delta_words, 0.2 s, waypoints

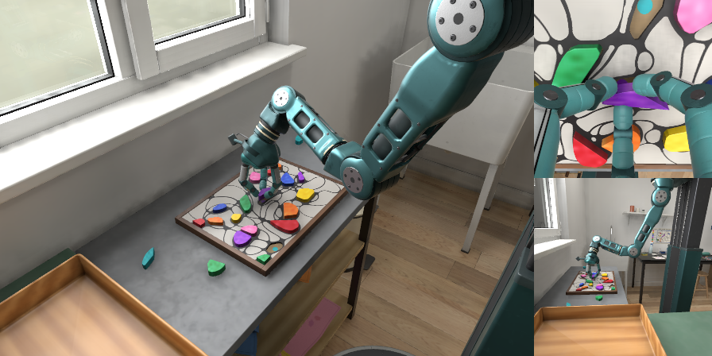R -18 619 813, 0 100 -1, 93 0 38, 18, tips 0 -15 152, 16 10 152, -16 9 153. Base. Camera 1447, 0 58 81, 100 1 0

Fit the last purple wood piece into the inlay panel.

R down 4 cw 1 close 15t500501499i497497498m504495497 B500500500
